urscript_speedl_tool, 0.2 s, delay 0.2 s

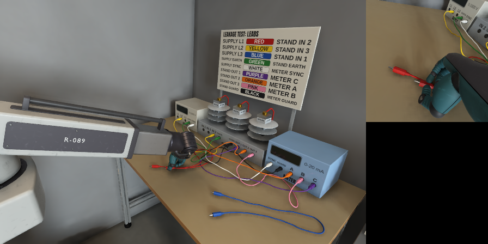R -59 545 773, -37 93 -2, 11 6 99, 0, tips 18 37 103, 19 59 103, 6 36 87, -9 31 78, -18 33 70. Base. Camera 557, 0 38 92, 100 -1 0

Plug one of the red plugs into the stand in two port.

speedl(in_tool([-0.007, 0.003, 0.016, 0.00, 0.00, 0.00]), a=5)
rq_move(248)
set_thumb([0.000, -0.026, 0.002])
set_index([-0.002, 0.024, 0.005])
set_middle([0.000, 0.000, 0.000])
set_ring([0.000, 0.000, 0.000])
set_little([0.000, 0.000, 0.000])
set_base([0.000, 0.000, 0.00])
